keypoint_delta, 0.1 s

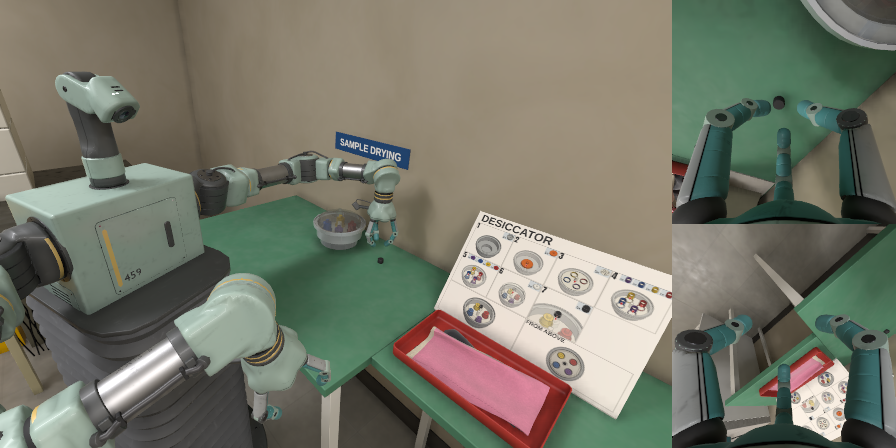R -60 480 379, 18 92 35, 44 -39 81, 80, tips 0 -48 147, 41 24 147, -42 24 147. L 162 538 984, 0 100 1, -18 -1 98, 36, tips 0 26 146, 22 -13 146, -22 -13 147. Base. Camera 616, 1 44 90, 100 -3 0

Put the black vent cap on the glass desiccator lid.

R500500500498502497502498504t500500500i500500500m500500500 L505518495500500504501500495t500500500i500500500m499500500 B500500500
